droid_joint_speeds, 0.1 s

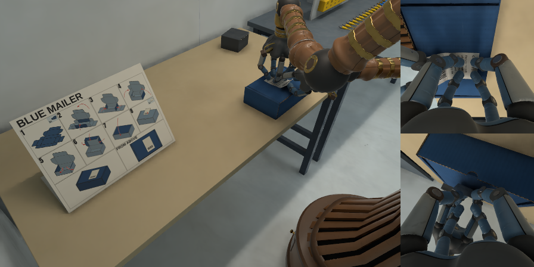R joints -63 -7 9 101 -52 -82 3, 537 -7 128, 75 -32 -58, 51 84 20, 28, tips 0 -25 179, 26 0 180, 1 23 178, -25 0 179. L joints 15 28 -60 83 24 -97 -89, 616 -15 98, 0 0 -100, 70 71 0, 27, tips 0 24 178, 23 1 178, 1 -23 178, -24 0 178. Torso joints 555. Base. Camera 69 939 748, 53 -51 -68, -70 -72 -1

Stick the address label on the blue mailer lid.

[0.00, 0.00, 0.00, 0.00, 0.00, 0.00, 0.00, 0.83, 0.000, 0.000, 0.000, 0.000, 0.000, 0.000, 0.000, 0.000, 0.000, 0.000, 0.000, 0.000, 0.00, 0.00, 0.00, 0.00, 0.00, 0.00, 0.00, 0.84, 0.000, 0.000, 0.000, 0.000, 0.000, 0.000, 0.000, 0.000, 0.000, 0.000, 0.000, 0.000, 0.000, 0.000, 0.000, 0.00]
